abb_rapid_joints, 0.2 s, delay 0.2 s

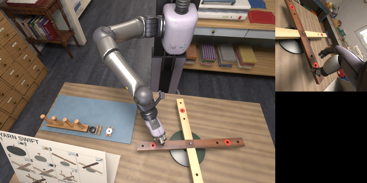R joints 115 44 56 93 -83 -38 18, 582 -112 137, 0 0 -100, 87 50 0, 43, tips 13 12 104, 20 67 105, 6 67 105, -9 34 56. Torso joints 776. Base. Camera 786 -155 756, -56 -7 -83, -5 100 -5
MoveAbsJ [115.1,44.2,56.0,93.3,-83.5,-37.7,17.7], vmax, fine, tool0;
g_MoveTo 43.2;
Set_thumb [12.7,11.6,104.2];
Set_index [19.7,67.5,105.1];
Set_middle [5.6,67.3,104.8];
Set_ring [-8.5,33.9,55.7];
Set_torso [776.5];
Set_base [0.0,0.0,0.0];

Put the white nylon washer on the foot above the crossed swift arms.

MoveAbsJ [108.2,58.7,66.0,84.2,-58.3,-51.2,-37.0], vmax, fine, tool0;
g_MoveTo 44.4;
Set_thumb [12.8,10.6,104.2];
Set_index [19.9,68.4,105.3];
Set_middle [5.6,67.7,104.7];
Set_ring [-8.5,34.0,55.9];
Set_base [-0.1,0.1,0.0];
